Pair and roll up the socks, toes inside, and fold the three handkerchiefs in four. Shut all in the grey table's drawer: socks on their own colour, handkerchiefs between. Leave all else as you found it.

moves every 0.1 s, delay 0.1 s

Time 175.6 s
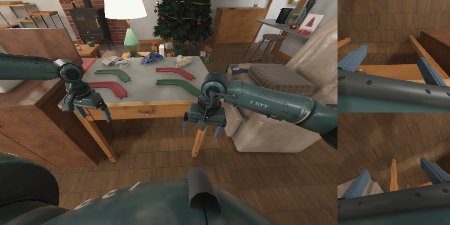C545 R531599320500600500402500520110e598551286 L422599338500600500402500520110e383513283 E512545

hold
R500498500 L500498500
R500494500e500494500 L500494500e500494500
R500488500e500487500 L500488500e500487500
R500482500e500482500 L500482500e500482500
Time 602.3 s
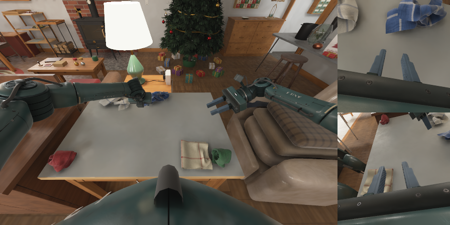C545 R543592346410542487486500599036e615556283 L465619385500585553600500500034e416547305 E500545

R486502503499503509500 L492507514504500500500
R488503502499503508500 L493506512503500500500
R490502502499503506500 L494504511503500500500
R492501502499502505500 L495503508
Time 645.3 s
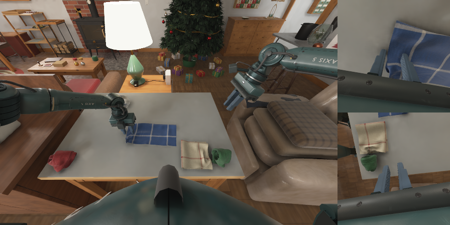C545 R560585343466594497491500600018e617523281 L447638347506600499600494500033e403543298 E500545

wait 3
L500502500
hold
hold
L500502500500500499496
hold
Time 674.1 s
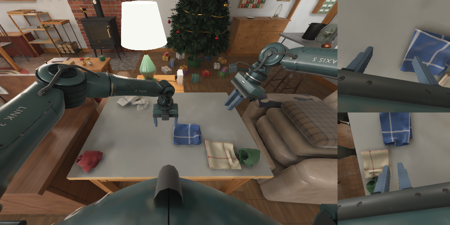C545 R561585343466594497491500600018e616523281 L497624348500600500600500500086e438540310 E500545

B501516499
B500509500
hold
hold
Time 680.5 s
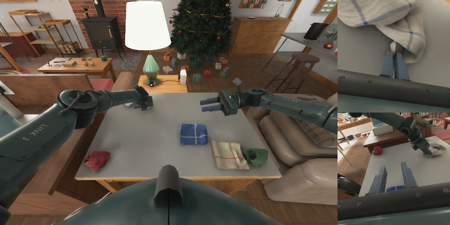C545 R535588348402521500500500600032e616553282 L461637396490586549597498524006e439556308 E500545

hold
hold
L499502500500500500497
hold
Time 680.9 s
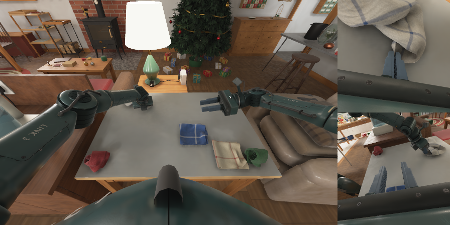C545 R535588348402521500500500600032e616553282 L461637396490587549597498524002e439556308 E500545

hold
L500498497500500501504
L500495493
L499491491500500500500
R500500500 L500488490
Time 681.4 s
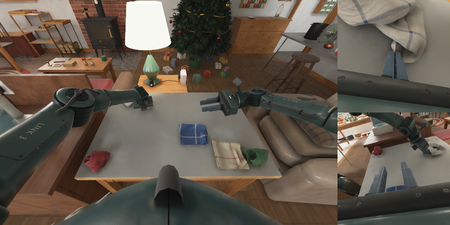C545 R535588348402521500500500600032e616553282 L461636395489586549597499524002e437554308 E500545

L500486490
L500486489e488480501
L501484489
L501482489499500500500
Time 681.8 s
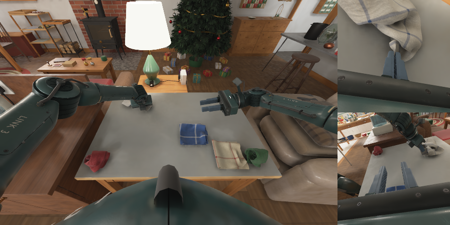C545 R535588348402521500500500600032e616553282 L461630390489586549597498524002e430546309 E500545

L501480489498500500500e485489498
L501478489497500500500e484488496
L502476489497500499500e486486497
L503473488497500499500e489482497
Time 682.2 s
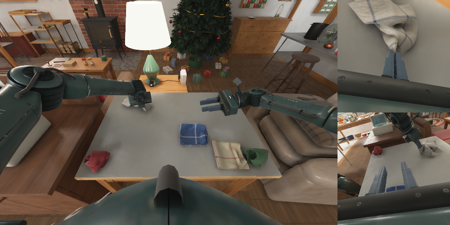C545 R535588348402521500500500600032e616553282 L461622385490588547597499524002e424539308 E500545

L503472488496501500500
L503471488496501500500
L504470488496500499500
L504470487495500499500
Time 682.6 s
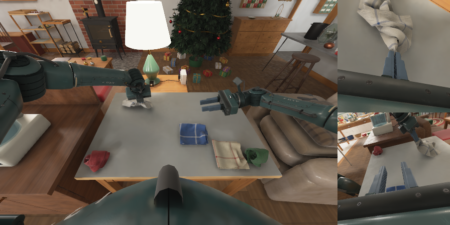C545 R535587348402521500500500600032e616552282 L462609380491590543597499523002e420531306 E500545

L503470488495501500500
L504469488495501500500
L503470488496501499500
L502470488496501499500
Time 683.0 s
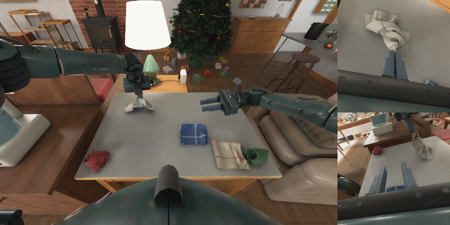C545 R535587348402521500500500600032e616552282 L464596375492593537598500522002e417524304 E500545

L502470488495500499500
L503470488495500499500e498483495
L502469487495501499500
L502467487494501499500
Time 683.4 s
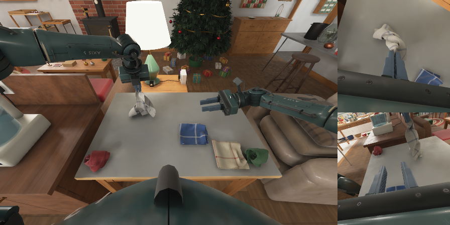C545 R535588348402521500500500600032e616553282 L465581368494595530598500521002e414515301 E500545

L502467487493501499500
L503466487493501499500
L503465487494501499500
L502467487494501499500
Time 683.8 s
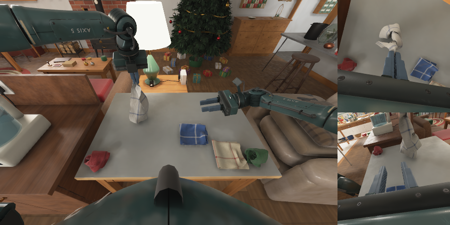C545 R535588348402521500500500600032e616553282 L466566363496598521598500519002e414510299 E500545

L502468488493501498500
L502468489493501498500
L501471489494500499500e507483495
L501473490495500500500
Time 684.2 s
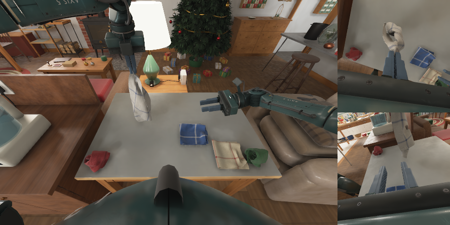C545 R535588348402521500500500600032e616553282 L467554358498599513598500518002e415506298 E500545

L501475492496500500500
L501479493496500499500
L500481494496500499500
L500482495497500499500
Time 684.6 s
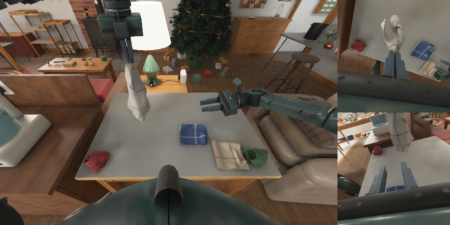C545 R535588348402521500500500600032e616553282 L467543354499600506598500518002e418501296 E500545

L500484495497500500500
L500486496497500500500
L500488497
L500491497499500500500
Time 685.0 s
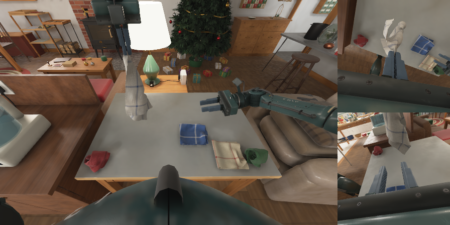C545 R535588348402521500500500600032e616553282 L467536352500600501598500518002e420499296 E500545

hold
L500499500
hold
hold
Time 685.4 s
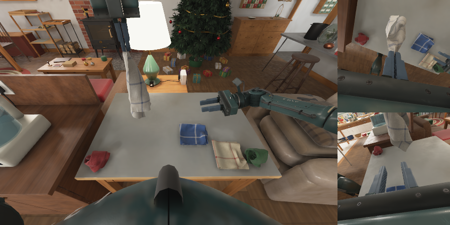C545 R535588348402521500500500600032e616553282 L467534351500600500598500518002e421498295 E500545

hold
hold
hold
hold
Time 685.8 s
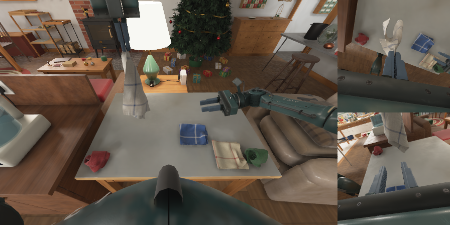C545 R535588348402521500500500600032e616553282 L467534352500600500598500518002e421498295 E500545

hold
hold
hold
hold
